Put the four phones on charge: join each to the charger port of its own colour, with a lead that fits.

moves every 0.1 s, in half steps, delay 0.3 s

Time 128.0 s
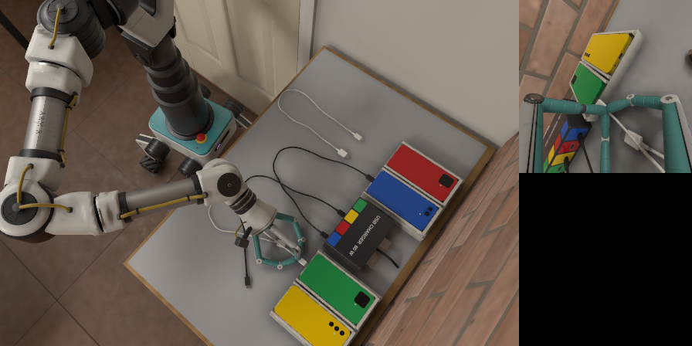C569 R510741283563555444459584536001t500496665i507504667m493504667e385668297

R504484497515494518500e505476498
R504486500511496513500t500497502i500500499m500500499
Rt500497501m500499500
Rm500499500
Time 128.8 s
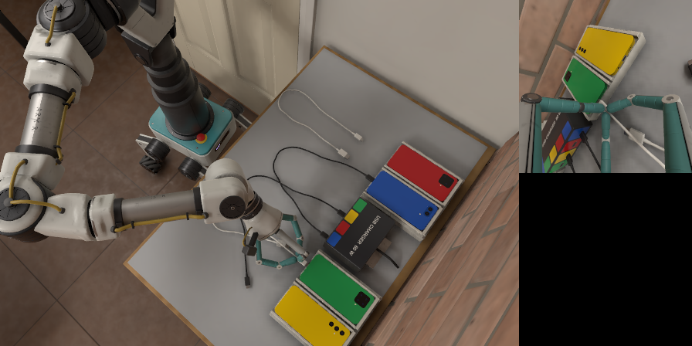C569 R509739283555570455445571544005t500491668i508505667m492505667e386663297

Ri499499500
Rm500498501
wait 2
R503498499
R506498497
R509498496
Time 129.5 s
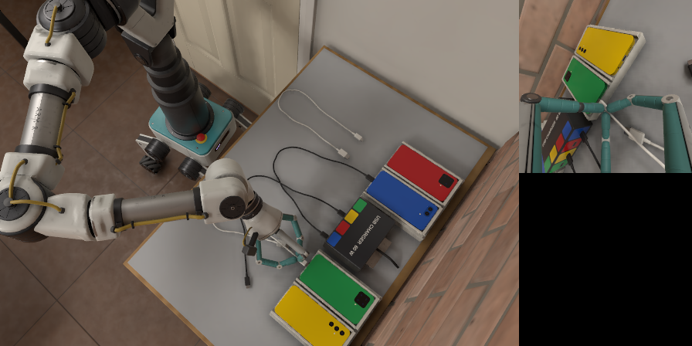C569 R509739283555570455445571544005t500491668i508504667m492505667e386663297

R510498494i499499500
R511498492m500497501
R511498492
Rm501496501
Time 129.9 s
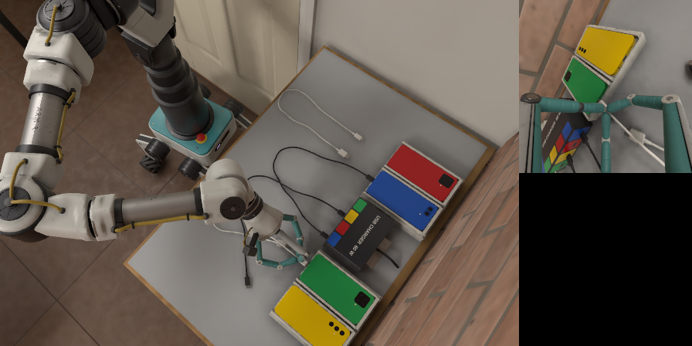C569 R510739283555570455445571544006t500491668i508505667m492506667e386663297

hold
R506496497m501495501
hold
hold
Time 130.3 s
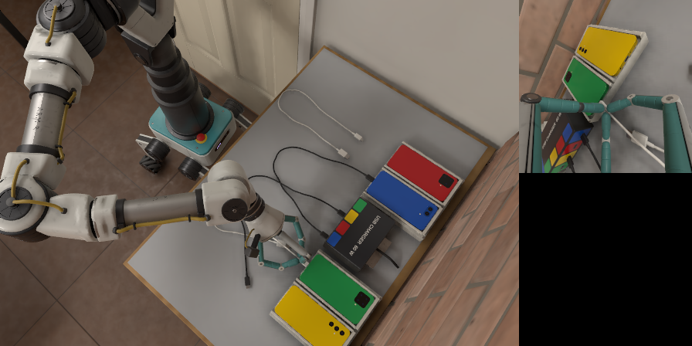C569 R510739282555571455445571544006t500491668i508505668m492506667e387663297

Ri498499500m501495501
hold
Rm501494501
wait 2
R508496493
R511496492m501493501
Ri497499500
hold
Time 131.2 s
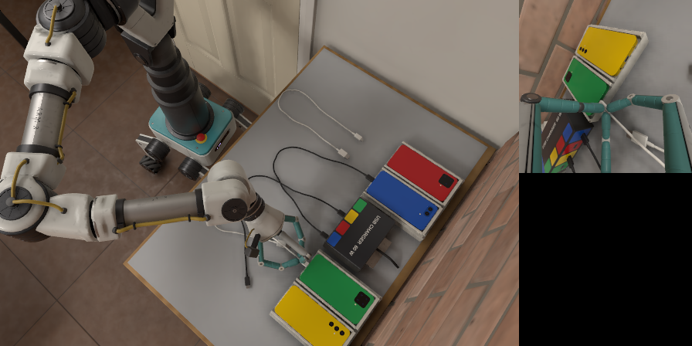C569 R510739282555570455445571544006t500491668i508504668m492506667e387663297

R506498497
R503498499m501492501
R500498500
R499496502i497499499
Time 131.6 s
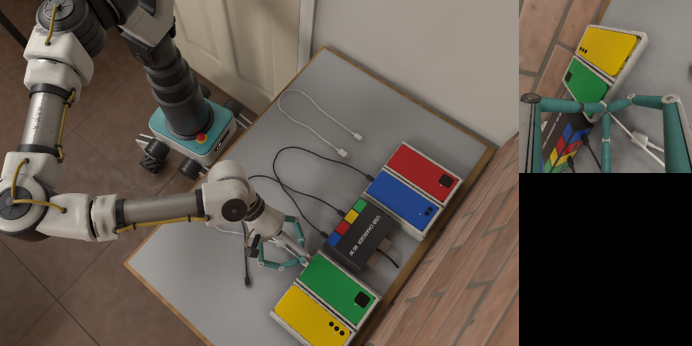C569 R510739282555571455445571544006t500491668i508505668m492506667e387663297

R499496502i497500499
Rm502494500
hold
Ri499501499m502495499
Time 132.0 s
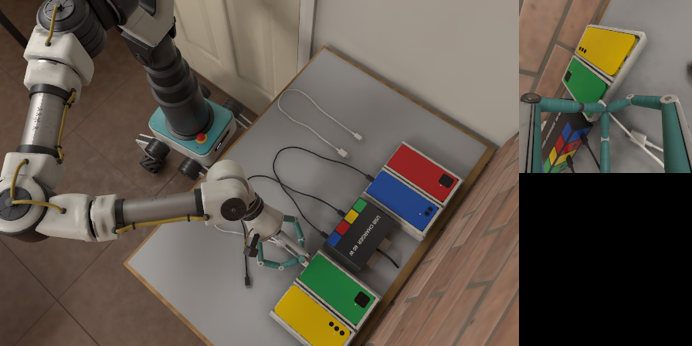C569 R510739282555570455445571544004t500491668i507504668m492504668e386663297

hold
Rm502496499
Ri499501499m502496499
Rm501497498
hold
Ri499501499
Rm502498499
Ri500501500
Rt500495500i505504500m497501499
R501496503t500491500i510507500m492504499
Rt500492500m490505499
Ri505502501m494505501
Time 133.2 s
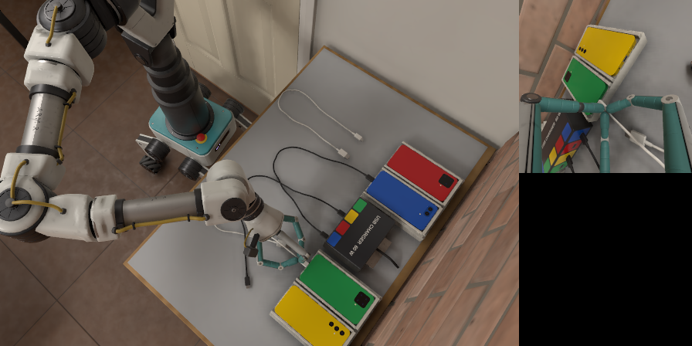C569 R510739282555570455445571544004t500491668i507504667m492503667e386663297

Ri501499501m499503501
Rm501501501
R498496504
R496494507
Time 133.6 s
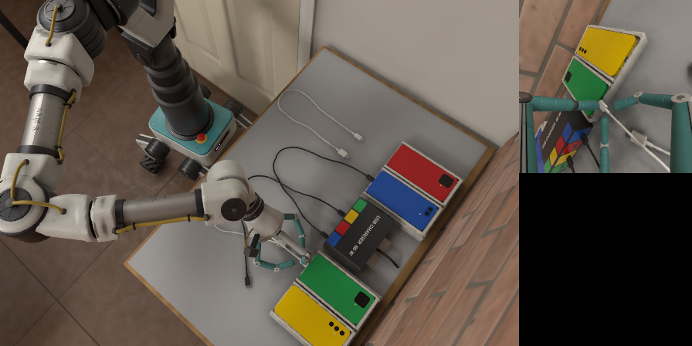C569 R510739282555570455445571544025t500482668i516511667m483508667e386663297

R492488510
R489480512
R484470516504502500500
R479462525512506500500
R477462533522512498500
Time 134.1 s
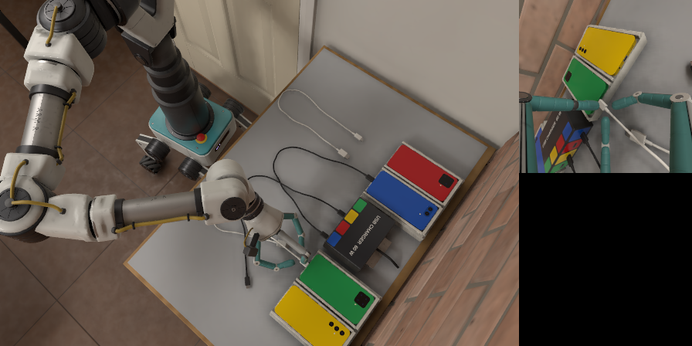C569 R510739283555570455445571544024t500482668i516509668m484509667e386663297

R476472539529516497500
R476482539535518499500
R480490537538520498500
R479494539538520498500
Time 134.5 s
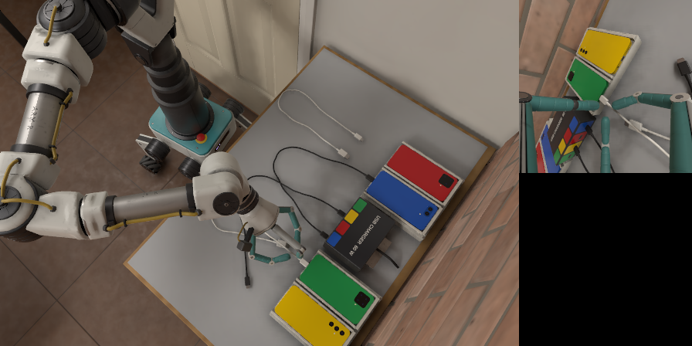C569 R507734285554572456446570548024t500482668i516509668m484509667e383661297

R478500540538520498500
R477502542533518498500
R478506540526514498500
R482506533517510498500
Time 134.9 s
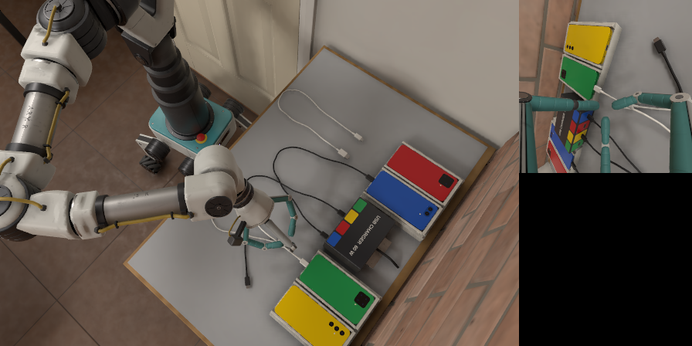C569 R503732293551579467454558568024t500482668i516509668m484509667e380661297

hold
hold
hold
hold
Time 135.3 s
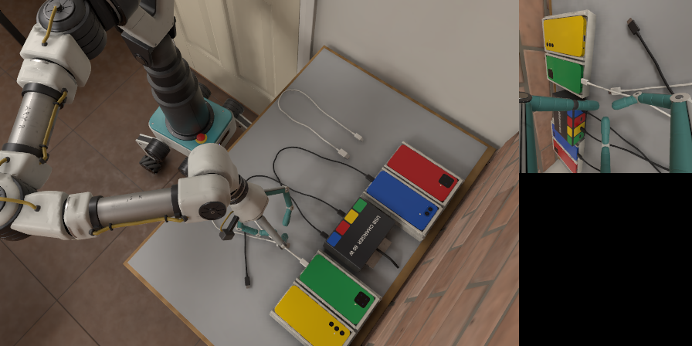C569 R500734299549583475461547579024t500482668i516509668m484509667e378662298

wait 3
R501508503
R501518503e504498500
R501530503
R501534503502500501500
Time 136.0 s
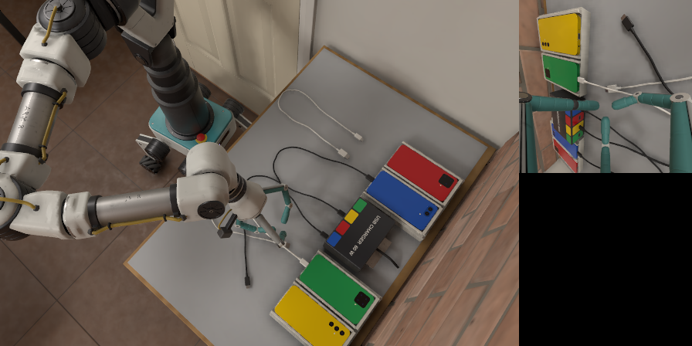C569 R499734300549584476462545581024t500482668i516509668m484509667e377662298

R498532504
R497528501
R495516493
R492506482
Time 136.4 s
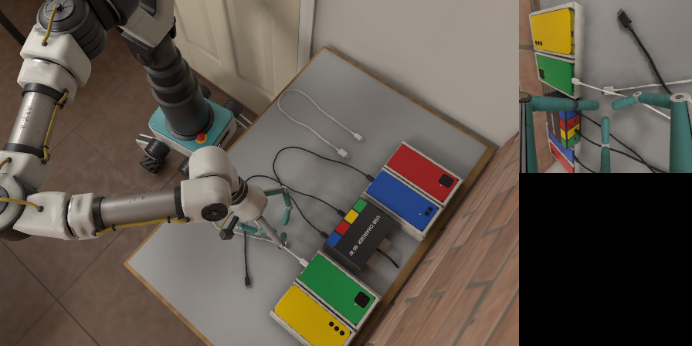C569 R499739300549584477462545581024t500482668i516509668m484509667e378662297

R489500471
R487498466
R488498464
R487496466
